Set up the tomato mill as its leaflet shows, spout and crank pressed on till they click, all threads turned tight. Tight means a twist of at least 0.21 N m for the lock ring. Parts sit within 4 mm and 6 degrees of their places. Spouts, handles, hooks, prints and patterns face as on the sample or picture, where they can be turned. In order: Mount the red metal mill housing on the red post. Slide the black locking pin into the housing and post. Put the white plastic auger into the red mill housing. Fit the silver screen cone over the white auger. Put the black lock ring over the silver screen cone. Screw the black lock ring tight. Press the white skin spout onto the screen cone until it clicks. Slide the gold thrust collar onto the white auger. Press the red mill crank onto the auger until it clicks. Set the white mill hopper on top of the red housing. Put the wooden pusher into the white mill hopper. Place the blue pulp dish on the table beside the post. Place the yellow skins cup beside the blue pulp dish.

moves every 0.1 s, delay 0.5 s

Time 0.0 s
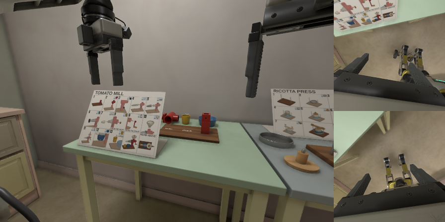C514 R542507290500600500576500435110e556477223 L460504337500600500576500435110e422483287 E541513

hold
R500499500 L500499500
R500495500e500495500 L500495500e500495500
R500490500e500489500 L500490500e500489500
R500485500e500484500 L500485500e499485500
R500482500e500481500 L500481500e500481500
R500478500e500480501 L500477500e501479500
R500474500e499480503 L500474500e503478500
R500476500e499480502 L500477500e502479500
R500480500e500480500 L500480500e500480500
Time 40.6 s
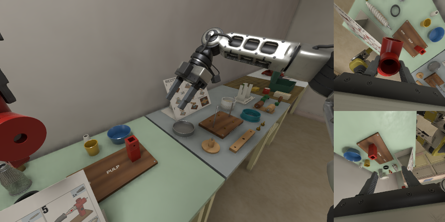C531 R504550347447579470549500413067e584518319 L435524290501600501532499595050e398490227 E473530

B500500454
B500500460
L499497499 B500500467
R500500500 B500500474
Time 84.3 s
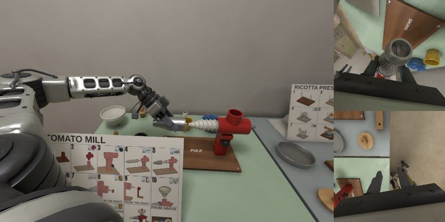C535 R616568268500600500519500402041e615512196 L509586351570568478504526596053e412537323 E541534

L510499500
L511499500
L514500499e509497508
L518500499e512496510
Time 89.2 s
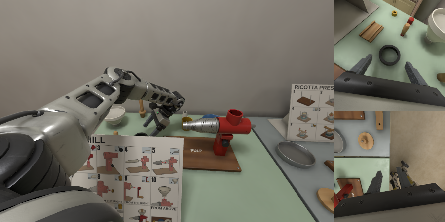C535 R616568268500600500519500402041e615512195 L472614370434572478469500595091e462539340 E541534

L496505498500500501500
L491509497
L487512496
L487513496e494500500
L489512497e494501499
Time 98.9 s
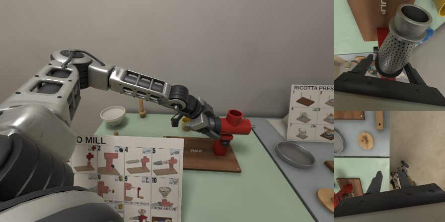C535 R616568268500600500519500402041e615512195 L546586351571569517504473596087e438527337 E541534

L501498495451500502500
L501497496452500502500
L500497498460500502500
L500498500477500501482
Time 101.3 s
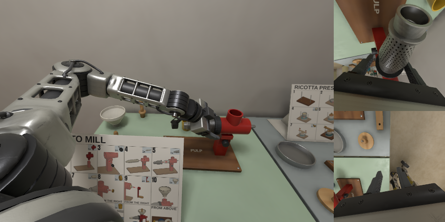C535 R616567268500600500519500402041e615512196 L546585350571565525504460592086e436533337 E541534

L500499496453500502500
L501498495449500502500
L501497497452500502500
L500497498462500502500
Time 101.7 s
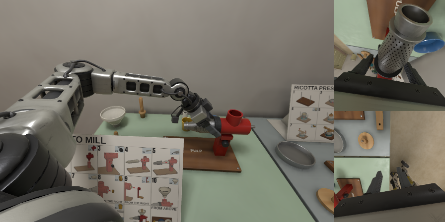C535 R616568268500600500519500402041e615512196 L546586350570572497504501600086e438534337 E541534

L500498499480499501482
L500500500505499500500
L500501501528500499500
L500502502543500498500
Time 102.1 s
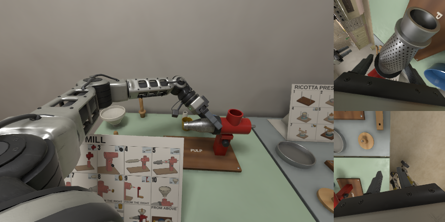C535 R616567268500600500519500402041e615512195 L546585349568553449503567574086e446545338 E541534

L500502503548500497500
L499502503545501497500
L499501503541501498500e482479497
L499501503537501498500
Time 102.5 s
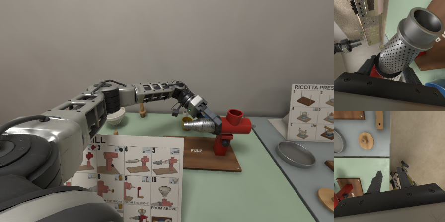C535 R616567268500600500519500402041e615512195 L546584348568546443502576564071e452549338 E541534

L499500502532501498500
L499500502529501498500
L500500501529501498500
L500500501529501499500
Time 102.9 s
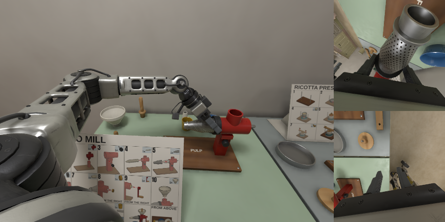C535 R616567268500600500519500402041e615512196 L546585350569570485504517598071e440541338 E541534

L500499501524501499500
L500499500513500499500
hold
hold
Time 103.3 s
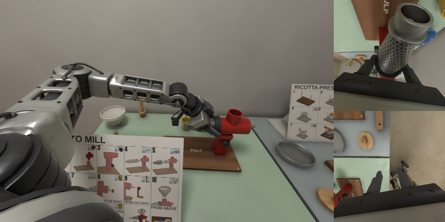C535 R616567268500600500519500402041e615512196 L546585351571566524504462593071e436536336 E541534

L500501499487501501516
L500501499475501502500
L499501500471500502500
L499501499471499502500e503497501
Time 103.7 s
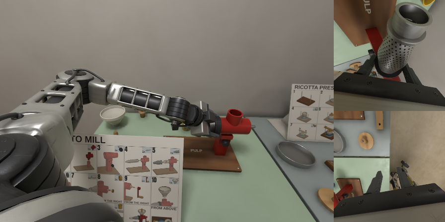C535 R616567268500600500519500402041e615512195 L546585351572558538503442582071e436539336 E541534

L500500498470499502500e504508501
L500501497467500502500e507520501
L500501497460500502500e513530501
L500500496453500502500
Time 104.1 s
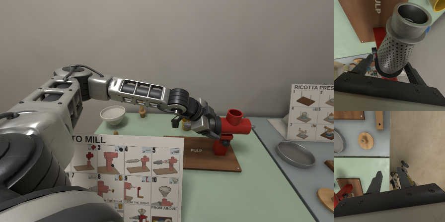C535 R616567268500600500519500402041e615512196 L546585351571567523504464593087e436537336 E541534

L500498495449500502500
L501496496451500502500
L501497498459500502500
L500499499474500501482
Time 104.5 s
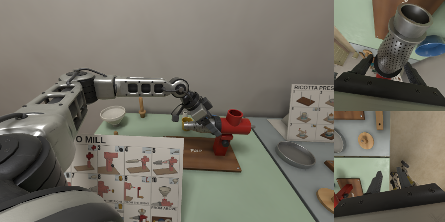C535 R616568268500600500519500402041e615512196 L546586350569571489503512599087e438540337 E541534

L500500500500500500500
L500501501524499499500
L500502502541499498500
L500503503549500498500
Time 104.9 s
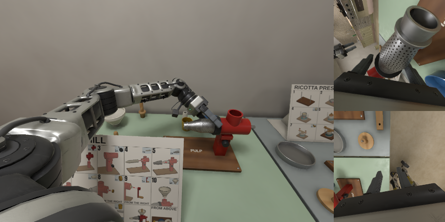C535 R616568268500600500519500402041e615512195 L546585349568547443503575566087e449551338 E541534

L499502504549501498500
L499502504545501498497
L499501503540501497500
L499501502535501498500e489489498
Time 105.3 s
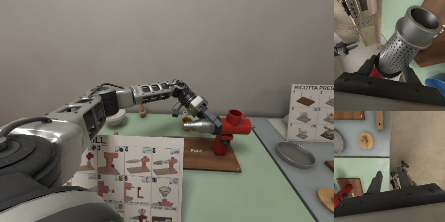C535 R616568268500600500519500402041e615512196 L546585349568552449503568573071e450552338 E541534

L500500502532501498500
L500500501531501498500
L500500501529501498516
L500500500513501499500
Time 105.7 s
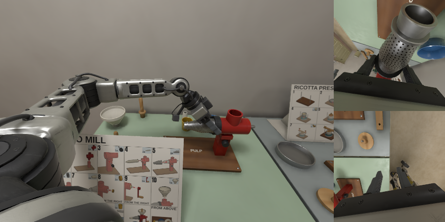C535 R616568268500600500519500402041e615512196 L546585350570572496504503600071e439544337 E541534

L500500499490501501500
L500500500474500502500
L500500500468500502500e503499501
L500500499467500502500e504513500
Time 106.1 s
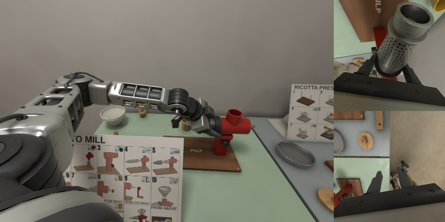C535 R616568268500600500519500402041e615512196 L546585351571563530503454589077e435542336 E541534

L500501497463500502500e510522500
L500501496455500503500e519526501
L500499495449500503500e524524501
L501498495447500502500
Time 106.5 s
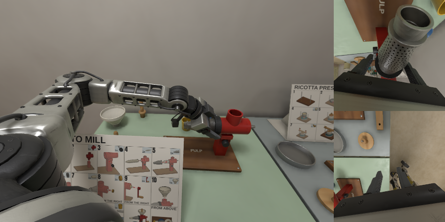C535 R616568268500600500519500402041e615512196 L546585351571568518504471596087e435541336 E541534

L501497497452500502500
L500497498461500502500
L500499500480499501481
L500501501506499500500
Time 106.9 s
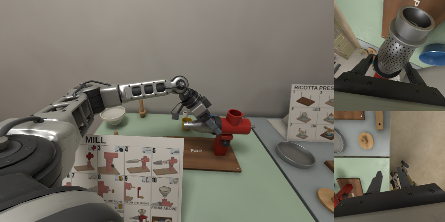C535 R616568268500600500519500402041e615512196 L546586350569568474504533594087e440549336 E541534

L500502501528500499500
L500502502543500498500
L499503503550500498500
L499502504552500498500
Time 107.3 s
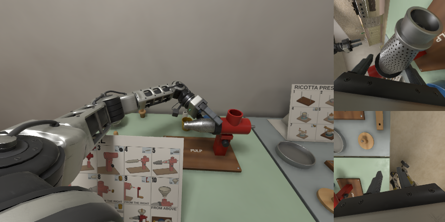C535 R616568268500600500519500402041e615512195 L546584348567539438503583555082e453558336 E541534

L499502504550501497500
L499501503543501497500e484489497
L500500502537501498500
L500500502534501498500
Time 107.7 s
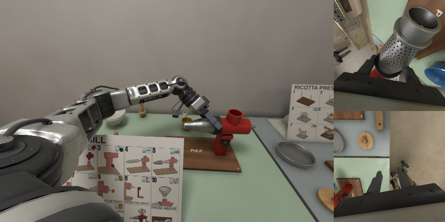C535 R616568268500600500519500402041e615512196 L547585349569562463503549587071e447554337 E541534

L500500501531501498500
L500499500516501499516
L500500499491501501500
L499502500474500502500
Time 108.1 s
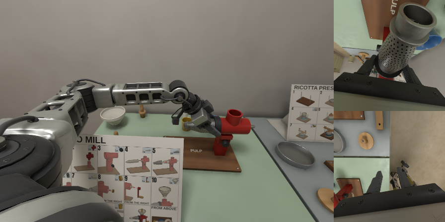C535 R616568268500600500519500402041e615512196 L546586350571570512503480598071e436548336 E541534

L500501500467500502500e504498502
L500500499465500502500e508510501
L500500497461500503500e514520500
L500501495453500503500
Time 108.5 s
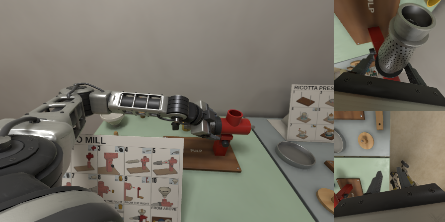C535 R616568268500600500519500402041e615512196 L547585350572561533504450586087e435550335 E541534

L500500495448500502500
L501498496447500502500
L501497497453500502500
L500498498462500502500
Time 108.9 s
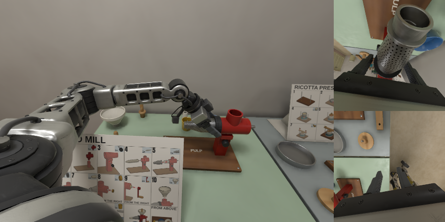C535 R616568268500600500519500402041e615512196 L546585351570572499504497600087e437549335 E541534

L500498500482500501482
L500501500508500500500
L500503501530499499500
L499503502545499498500
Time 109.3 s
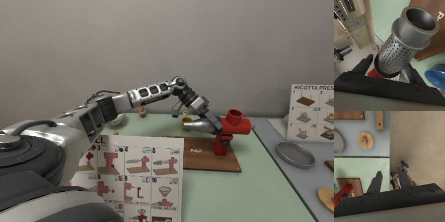C535 R616568268500600500519500402041e615512195 L546585349568552449503568573087e448557336 E541534

L499503503551500498500
L499503504551501498497
L499502504548501498500
L499502503543501498500
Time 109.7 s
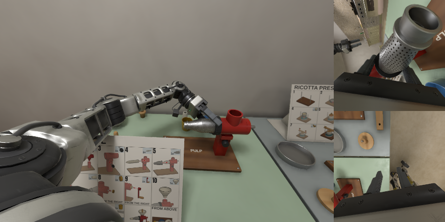C535 R616568268500600500519500402041e615512195 L547585348568546443503576565071e454560336 E541534

L499501503539501498500
L499501502535501498500
L499500502531501498500
L500500501522501499500
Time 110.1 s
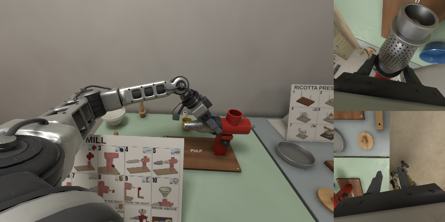C535 R616568268500600500519500402041e615512196 L547585350570571490503511599071e441553336 E541534

L500500500
hold
hold
L499501499488500501515
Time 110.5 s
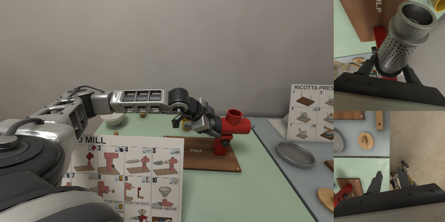C535 R616568268500600500519500402041e615512196 L547585351571563530503455589071e435552334 E541534

L499502499475500501500
L500500499468500501500
L500500499464500502500e507506501
L500500497460500502500e515521499
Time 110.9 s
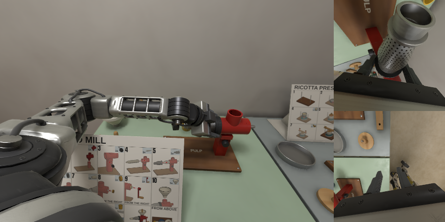C535 R616568268500600500519500402041e615512196 L547585351572559538504443582071e435554334 E541534

L500501495454500503500
L500499495449500503500
L501497496447500502500
L501498497450500502500
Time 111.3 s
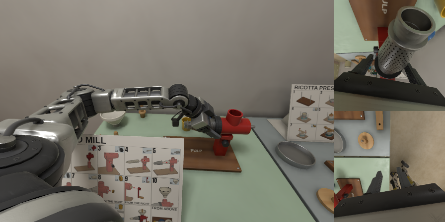C535 R616568268500600500519500402041e615512196 L547585351571570513504477597086e436551334 E541534

L500498498460500502500
L500501499475500502482
L500503500499500500500
L501504501522500499500
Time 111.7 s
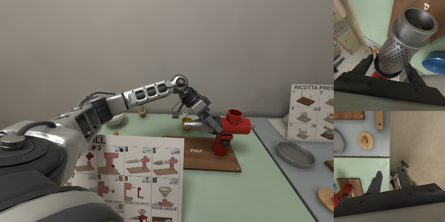C535 R616568268500600500519500402041e615512196 L546585349568563463503547588086e444558335 E541534

L500504501540500498500
L500504502549500497500
L500504503553500498500
L500504504552501498500
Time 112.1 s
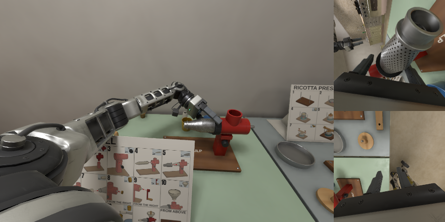C535 R616568268500600500519500402041e615512196 L546584349568540438502583556071e455563335 E541534

L500503504547501498500
L500503503542501498500
L500502502537501498500
L500502502532501498500
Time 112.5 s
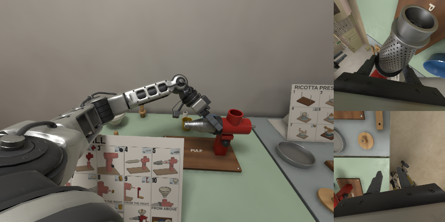C535 R616568268500600500519500402041e616512196 L547585349569567473503535594071e445559335 E541534

L500501501522501499500
L500501501510501500500
L500502502503500500500
hold
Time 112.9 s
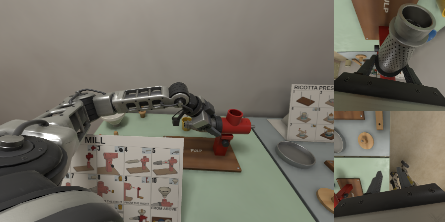C535 R616568268500600500519500402041e615512196 L547585351571567521503466594071e437555334 E541534

L500502503502500500515
L500502502495500501500
L500502500483500501500
L500500499475500501500
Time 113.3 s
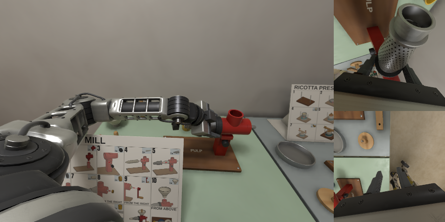C535 R616568268500600500519500402041e615512196 L547584350572559536504445583071e435557333 E541534

L500500499472500502460
L501499498479500501460
L501499498491500500460
L500499499498500500490
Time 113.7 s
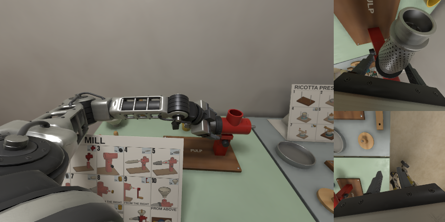C535 R616568268500600500519500402041e615512195 L547585351571562532504451587086e435557333 E541534

L500499499500500499490
L500499499504500499490
L500499500510500499500
L500500501515500499500
